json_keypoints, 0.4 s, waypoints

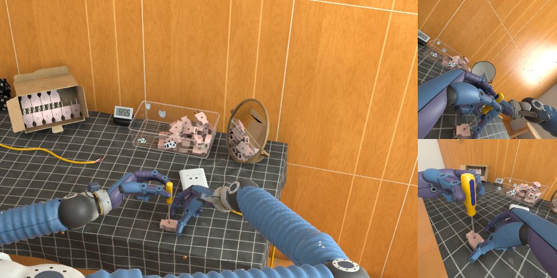R 676 -294 627, -31 56 -77, 88 47 -1, 37, tips 15 4 144, 15 78 142, 6 35 80, -9 31 70. L 665 -267 743, 6 -100 -1, -100 -6 -4, 13, tips 17 -27 145, 24 -55 142, 7 -54 142, -9 -29 61. Camera -521 -616 1936, 76 15 -64, 22 -97 3
{"right": {"points": [713.3, -361.3, 718.9, 651.1, -307.1, 627.2, 701.4, -280.0, 626.9], "thumb": [15.4, 4.0, 143.7], "index": [15.3, 77.5, 142.5], "middle": [6.4, 34.7, 79.6], "ring": [-8.9, 31.3, 70.2]}, "left": {"points": [657.0, -147.6, 743.9, 648.1, -268.4, 742.2, 681.1, -266.4, 743.4], "thumb": [17.4, -26.7, 144.8], "index": [23.9, -55.1, 142.3], "middle": [7.1, -54.5, 142.4], "ring": [-8.8, -29.0, 61.4]}}

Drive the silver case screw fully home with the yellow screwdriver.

{"right": {"points": [713.3, -361.3, 718.8, 651.2, -307.0, 627.2, 701.3, -280.1, 626.8], "thumb": [15.0, 3.9, 143.6], "index": [15.4, 77.6, 142.5], "middle": [6.5, 34.5, 80.4], "ring": [-8.9, 31.4, 69.9]}, "left": {"points": [685.2, -147.5, 742.1, 655.7, -264.2, 740.3, 675.6, -267.5, 740.8], "thumb": [18.3, -56.5, 141.4], "index": [21.3, -40.1, 136.3], "middle": [5.2, -41.0, 135.1], "ring": [-8.8, -29.4, 61.1]}}
